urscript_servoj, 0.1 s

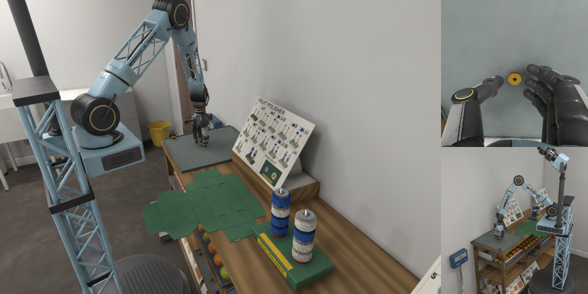R joints -10 46 15 112 -27 25 -32, 618 223 45, 0 -1 -100, 22 97 -1, 42, tips 0 -34 176, 30 32 178, 0 31 178, -30 31 178. Torso joints 630. Base. Camera -86 -1053 740, 48 75 -45, 83 -56 -5
servoj([-0.1723, 0.8107, 0.2602, 1.9560, -0.4654, 0.4402, -0.5633])
rq_move(184)
set_thumb([0.000, -0.034, 0.176])
set_index([0.030, 0.032, 0.178])
set_middle([0.000, 0.031, 0.178])
set_ring([-0.030, 0.031, 0.178])
set_torso([0.630])
set_base([0.000, 0.000, 0.0000])

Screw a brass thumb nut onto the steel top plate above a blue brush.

servoj([-0.1778, 0.8302, 0.2538, 1.9516, -0.4806, 0.4256, -0.5739])
set_middle([0.000, 0.032, 0.178])
set_ring([-0.030, 0.032, 0.178])
set_base([0.000, 0.000, 0.0004])
